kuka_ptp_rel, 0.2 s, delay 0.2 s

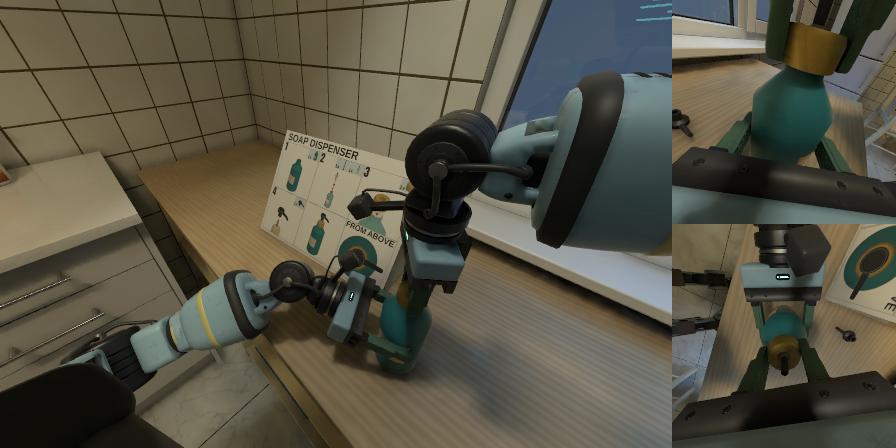R joints 145 8 -102 92 -67 82 152, 465 26 176, 0 0 -100, 95 30 0, 41. L joints 61 36 -42 112 -82 47 -48, 466 17 82, 9 -97 -25, -100 -9 0, 75. Torso joints 356. Base. Camera 211 35 472, 74 32 -60, 40 -92 0

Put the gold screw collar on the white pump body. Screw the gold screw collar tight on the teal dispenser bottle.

R: PTP_REL {A1 -0.11, A2 0.15, A3 0.17, A4 0.25, A5 -0.01, A6 -0.10, A7 -0.19}
R: GRIP(52.0)
L: GRIP(66.9)
